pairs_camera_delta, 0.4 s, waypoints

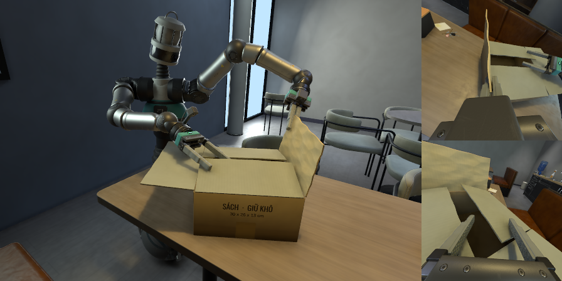R 19 62 657, 70 53 -48, -62 11 -78, 80. L 262 -43 768, -34 81 -48, -92 -40 -1, 4. Camera 432, 3 -94 -34

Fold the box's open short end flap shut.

R: position x=+0 y=+20 z=+7 rotation rx=+3.0 ry=-3.8 rz=+7.5 grip=+1 | L: position x=+0 y=+1 z=+0 rotation rx=+0.1 ry=+0.0 rz=+0.0 grip=-4
